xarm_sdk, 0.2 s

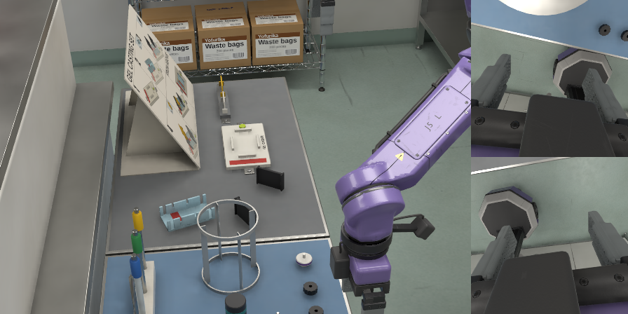R 398 -447 312, 1 0 -100, 0 -100 0, 94. L 516 386 229, 1 0 -100, 0 -100 0, 94. Base. Camera 759 1152 1046, -7 -82 -56, -99 12 -4
right.set_servo_cartesian([398.0, -446.7, 311.8, -179.9, -0.5, 0.0])
right.set_gripper_position(850)
left.set_servo_cartesian([515.7, 386.5, 229.2, -179.9, -0.3, 0.0])
left.set_gripper_position(850)
base.move(0.0, 0.0, 0.0)

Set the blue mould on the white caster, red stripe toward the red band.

right.set_servo_cartesian([404.9, -445.2, 309.7, -180.0, -0.1, 0.0])
left.set_servo_cartesian([520.4, 388.2, 225.2, -180.0, 0.0, 0.0])
base.move(37.0, 1.1, 3.8)
